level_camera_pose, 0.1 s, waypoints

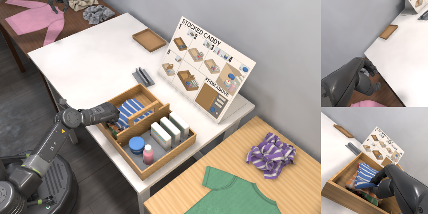R -187 878 694, 28 93 23, 72 -36 59, 0, tips 13 36 125, 24 49 125, 6 52 126, -10 42 57, -22 42 51. L -521 781 1344, -1 100 0, -91 -1 -41, 24, tips 15 -27 124, 24 -66 125, 6 -66 125, -10 -40 66, -22 -39 59. Base. Camera 1805, 1 76 65, 100 -1 0
R453720424528593523572464559000t500500500i500500500m500500500r500500500l500500500 L370695586499600500409499459024t500500500i500500500m500500500r500500500l500500500 B500500500

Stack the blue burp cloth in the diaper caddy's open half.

R453720424527593523572464559000t502499498i502512501m501509498r500500504l501498504 L370695586499600499409499459024t500501500l500500499
